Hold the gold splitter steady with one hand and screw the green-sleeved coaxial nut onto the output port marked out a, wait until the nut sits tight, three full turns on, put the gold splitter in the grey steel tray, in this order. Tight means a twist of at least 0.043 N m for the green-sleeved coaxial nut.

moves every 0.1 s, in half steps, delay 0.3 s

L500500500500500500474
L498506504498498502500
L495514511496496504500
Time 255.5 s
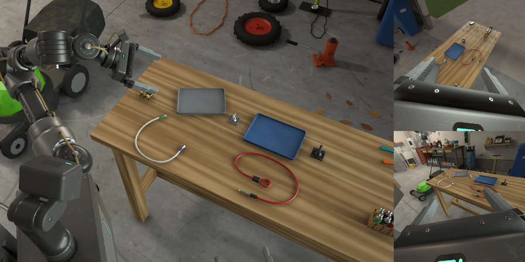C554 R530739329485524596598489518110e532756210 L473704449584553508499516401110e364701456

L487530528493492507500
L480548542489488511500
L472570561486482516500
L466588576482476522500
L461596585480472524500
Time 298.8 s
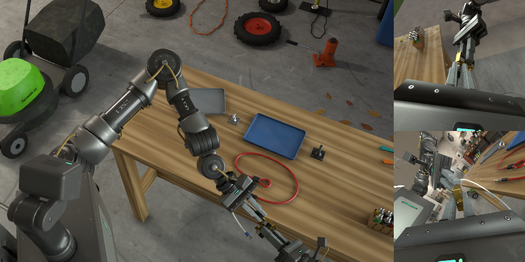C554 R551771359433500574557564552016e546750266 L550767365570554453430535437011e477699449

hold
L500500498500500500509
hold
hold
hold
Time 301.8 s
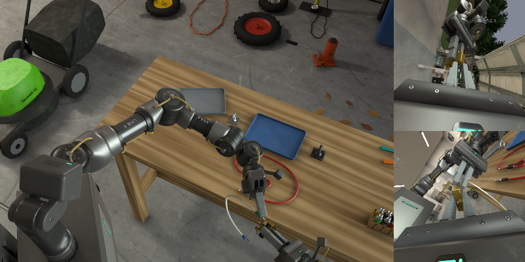C554 R551771359432500574556564552016e547750266 L551768365512508401490401491011e477741452

L498500498577500414500e491392491
L498498498577502414500
L498498498574502420500
L498498498565500429500e508456479
L500500498550500443500
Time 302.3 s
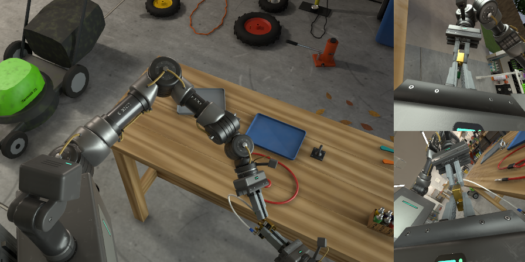C554 R551771359432500573556564552016e547749267 L550767365540553425431464437011e475704453

L500500498538502458509
L502500498522502476500
hold
hold
hold
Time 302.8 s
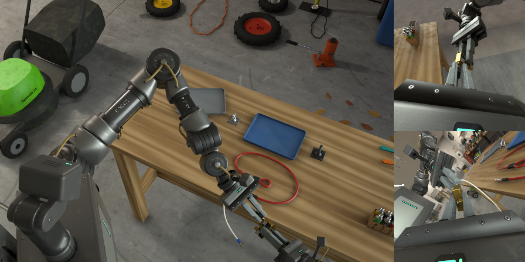C554 R551771359432500573557564552016e547750266 L550767365568554451430532436018e478699449

L500500500489500513500
L500500500477500529500
L502500502455500551500e487506513
L502500502435500571500
L502500504421500587500
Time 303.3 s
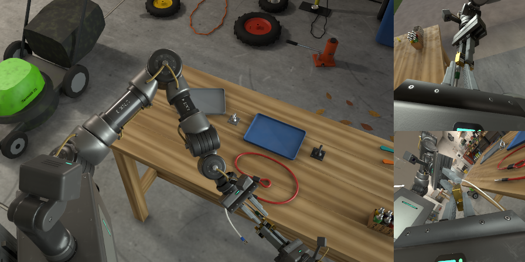C554 R551771360432500574557564552016e547750266 L550767364568554451429531436020e478699449

L500500504417500593500
L500502504413500595500
L500502500413502595500
L500502500415502593500
L500502500417502591500
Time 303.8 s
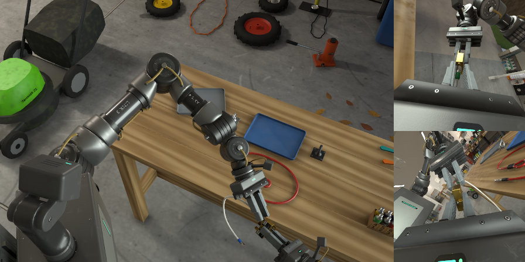C554 R551771360432500574557564552016e546750266 L551767365535551421435452441020e476709453

L498504500430500578500
L498504500448500558489
L498500500467500534500
hold
L500498498
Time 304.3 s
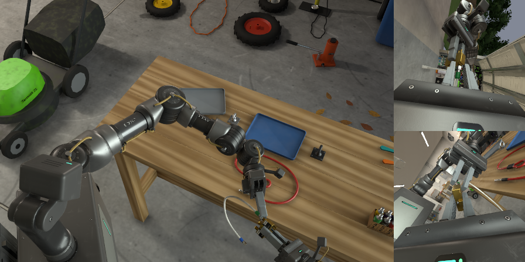C554 R551771360432500574557564552016e546750266 L551768365512503401498400497020e477744451

L500500498500498500497
L500500498507498491500
L500498498518500480497
L500498498534500462500e516420514
L500498496549500447500
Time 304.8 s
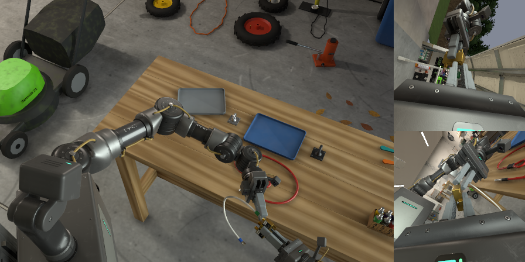C554 R551771359432500574557564552016e547750266 L551768366513490401513402512011e475753450

L498498496561500431500
L498496496570500420500
L498498496577502414500
L498498498577502414500
L498500496577500414500e489386491
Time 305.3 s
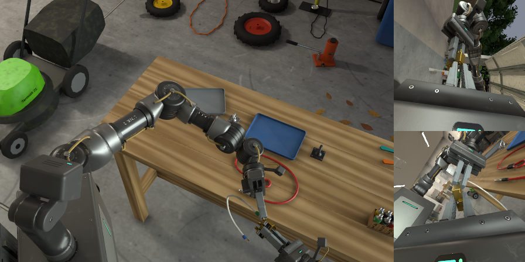C554 R551771359432499574556564552016e547750266 L551768365516522404472408474011e478726453

L498500498577500414500
L498500498574500420500
L498500498565502429500
L500500498553502444500
L500500498538502458500
